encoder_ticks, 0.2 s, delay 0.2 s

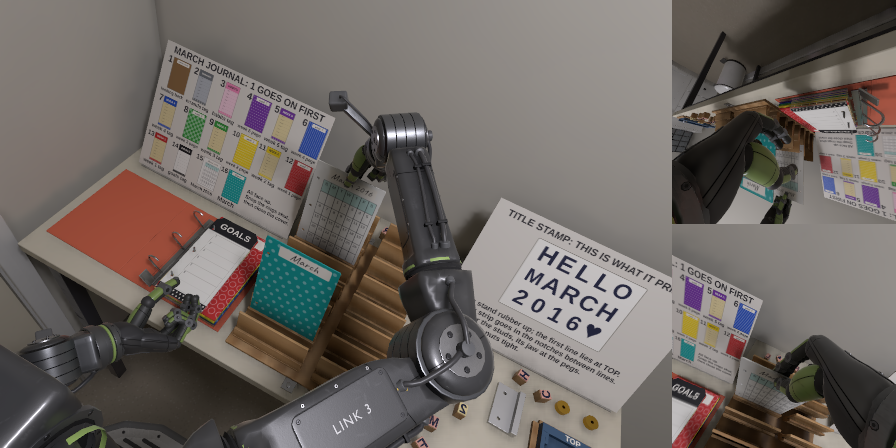R joints 86 37 -75 74 74 -69 44, 634 -176 256, -11 26 -96, 99 -1 -11, 0, tips 16 40 124, 26 51 126, 8 51 124, -10 40 63, -21 39 57. L joints -13 12 -56 128 138 55 77, 345 -9 112, 100 1 10, -8 57 82, 32, tips 15 -23 124, 24 -70 125, 5 -70 125, -10 -40 64, -22 -40 57. Torso joints 461. Base. Camera 63 -296 824, 62 13 -77, 42 -89 19
3026,2467,1197,2895,2894,1262,2548,0,16,40,124,26,51,126,8,51,124,-10,40,63,-21,39,57,1899,2184,1413,3503,3621,2678,2925,32,15,-23,124,24,-70,125,5,-70,125,-10,-40,64,-22,-40,57,461,0,0,2048

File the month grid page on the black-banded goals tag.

3105,2462,1213,2885,2920,1214,2535,0,20,75,104,18,32,117,5,37,116,-10,40,59,-21,40,54,1887,2149,1381,3434,3369,2644,2953,31,15,-24,124,24,-71,125,5,-70,125,-10,-40,66,-21,-40,58,461,0,0,2048
